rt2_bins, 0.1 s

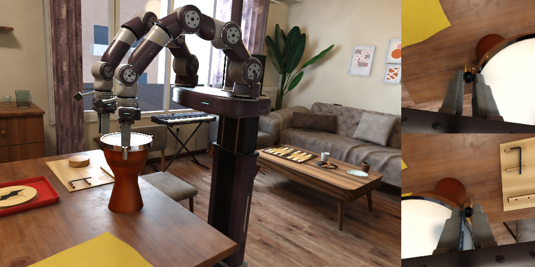R 514 -96 291, 0 1 -100, 0 -100 -1, 18. L 513 83 293, 0 -1 -100, -42 -91 0, 18. Base. Camera 945 935 575, -65 -72 -24, -75 65 8

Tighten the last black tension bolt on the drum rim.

0 128 128 128 128 128 128 207 128 128 128 128 128 128 207 128 128 128
